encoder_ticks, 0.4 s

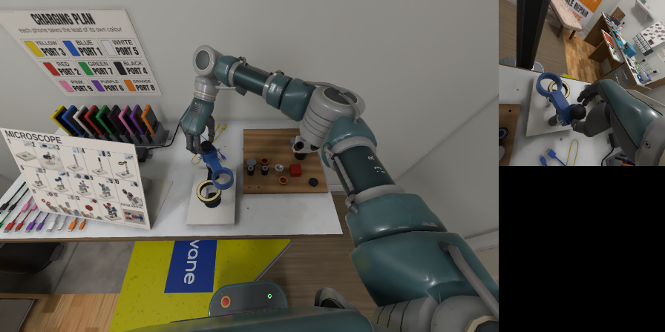R joints 84 8 -83 59 119 -94 -93, 521 82 208, -1 1 -100, -82 58 1, 38, tips 15 20 125, 24 73 125, 6 73 126, -10 40 66, -22 39 59. Torso joints 687. Base. Head -6 55. Camera 120 -14 640, 58 -6 -81, -10 -99 0
2998,2144,1103,2720,3402,975,995,38,15,20,125,24,73,125,6,73,126,-10,40,66,-22,39,59,687,0,0,2048,1981,2669

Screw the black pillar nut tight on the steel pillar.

2999,2147,1101,2727,3398,983,1013,28,15,26,125,24,68,125,6,68,126,-10,40,65,-21,39,59,687,0,0,2048,1981,2669
